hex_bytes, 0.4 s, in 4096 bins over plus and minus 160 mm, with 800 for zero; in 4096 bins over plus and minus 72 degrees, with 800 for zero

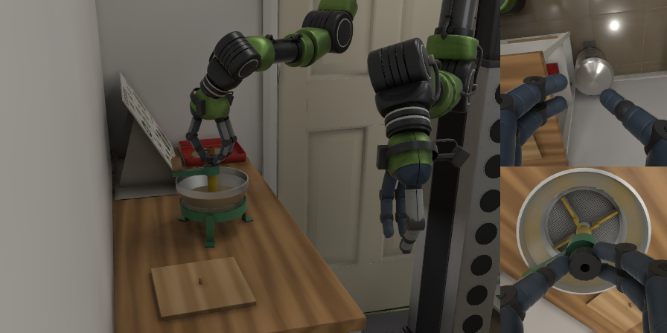R -90 392 1170, 1 100 -1, 90 -1 -44, 21, tips 0 -20 145, 12 17 146, -12 19 146. L 213 360 714, 0 100 0, 4 0 -100, 30, tips 0 24 146, 12 -23 147, -12 -23 147. Base. Camera 569, 0 34 94, 100 1 0

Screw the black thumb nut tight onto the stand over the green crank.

8057F97F4804809B3FF2180078582480085081580086981C800800800800800800C35800800800800800800800800800800800800
